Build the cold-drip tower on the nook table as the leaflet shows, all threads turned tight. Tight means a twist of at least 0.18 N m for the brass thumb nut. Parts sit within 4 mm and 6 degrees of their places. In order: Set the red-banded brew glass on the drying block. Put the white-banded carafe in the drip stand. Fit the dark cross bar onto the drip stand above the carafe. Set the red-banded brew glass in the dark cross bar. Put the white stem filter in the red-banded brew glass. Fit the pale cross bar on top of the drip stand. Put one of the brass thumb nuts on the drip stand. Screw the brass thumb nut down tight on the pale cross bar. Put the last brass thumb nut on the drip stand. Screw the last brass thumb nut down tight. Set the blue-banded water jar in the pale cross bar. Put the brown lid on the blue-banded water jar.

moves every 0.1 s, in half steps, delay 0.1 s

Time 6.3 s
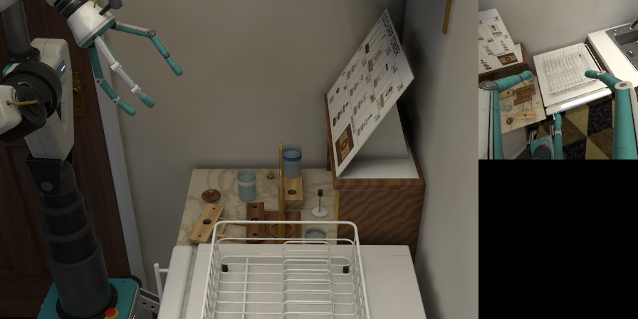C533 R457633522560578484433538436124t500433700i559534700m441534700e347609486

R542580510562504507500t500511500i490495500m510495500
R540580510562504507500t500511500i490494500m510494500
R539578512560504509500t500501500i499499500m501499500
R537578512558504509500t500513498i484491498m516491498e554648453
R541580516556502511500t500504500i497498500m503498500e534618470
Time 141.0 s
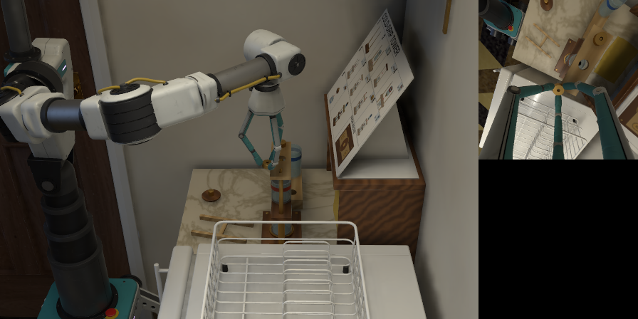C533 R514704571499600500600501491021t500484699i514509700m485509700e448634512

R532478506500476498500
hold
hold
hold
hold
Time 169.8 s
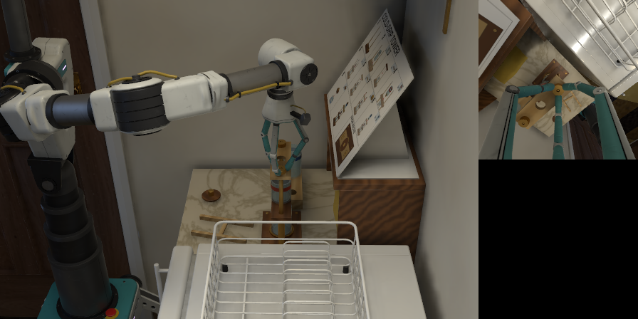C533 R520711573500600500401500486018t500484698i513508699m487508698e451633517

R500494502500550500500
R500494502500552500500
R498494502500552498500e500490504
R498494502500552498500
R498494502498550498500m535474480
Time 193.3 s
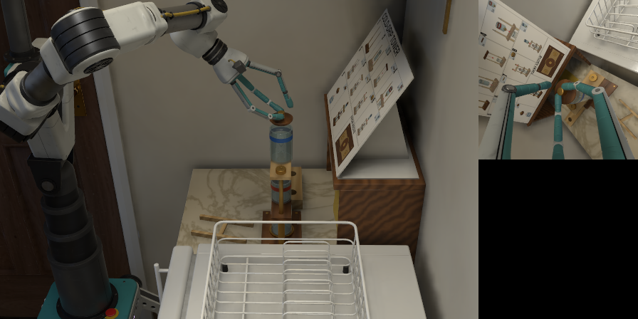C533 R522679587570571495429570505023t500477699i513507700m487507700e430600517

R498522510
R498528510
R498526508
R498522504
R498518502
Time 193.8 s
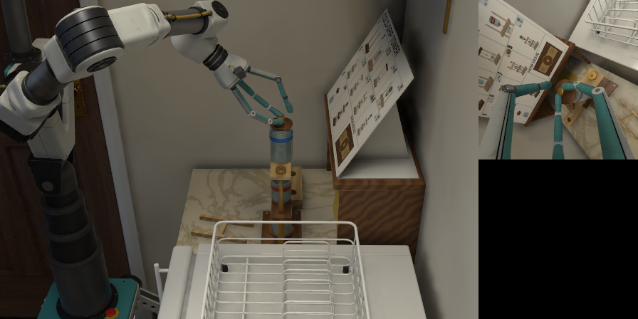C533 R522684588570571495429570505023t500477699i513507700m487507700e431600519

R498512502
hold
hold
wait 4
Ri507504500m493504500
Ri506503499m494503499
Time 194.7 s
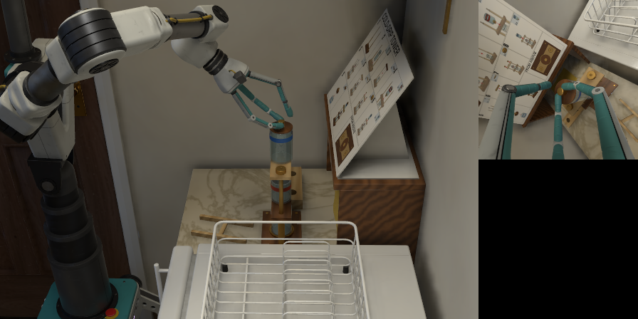C533 R522686588570571495429570505022t500477699i513507700m487507700e432601519

Rm495503499
Ri504502500m496502500
Ri502501500m498501500
Ri500501500m499501500
Rm501500500
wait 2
R484484503t500494500i506503500m494503500
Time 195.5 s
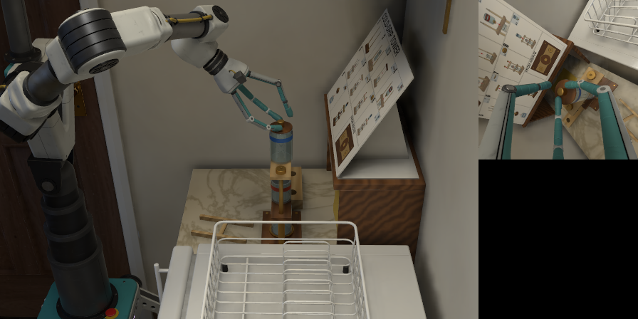C533 R522686588570571495429570505033t500477699i519512699m481511699e432601519

R468468504t500489500i511506500m489506500
R446448507t500484500i515508500m485509500
R427438508t500483500i515509500m485509500e451468484
R409438510t500483500i515509500m485509500
R395444511i510506500
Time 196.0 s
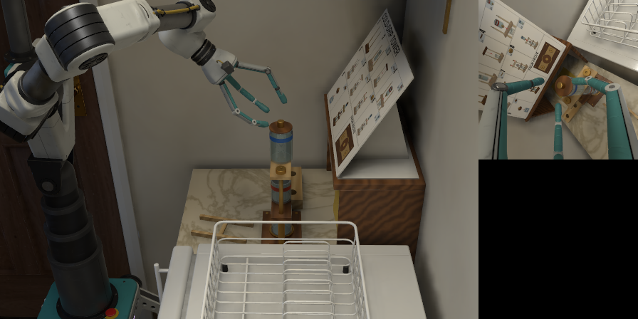C533 R514679589570571495429571505073t500456699i537521699m463521699e428598517

R389456513t500495500
R393466511e447474483
R411476510
R434482507e475494485
R460490506e491504486
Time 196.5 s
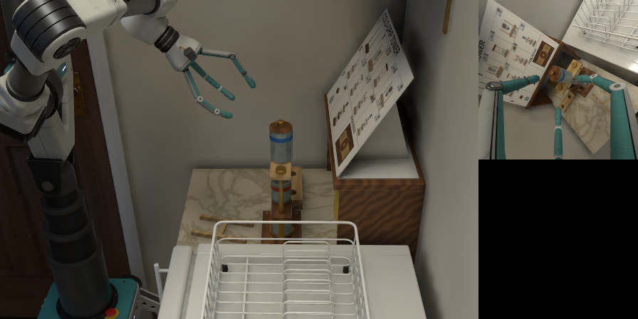C533 R493671590571571495430571505090t500449699i544526699m456526699e416591515

Re501510488
hold
hold
hold
hold
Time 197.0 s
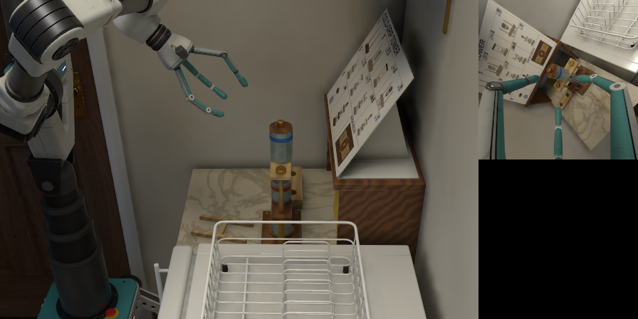C533 R490670591570571495429570505090t500449699i544526699m456526699e415591514

hold
hold
hold
hold
hold
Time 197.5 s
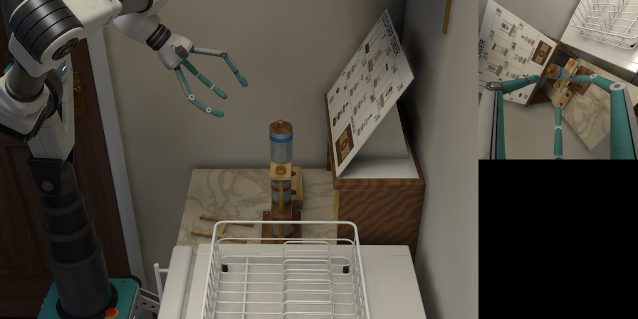C533 R490670591570571495429570505090t500449699i544526699m456526699e416591514

done
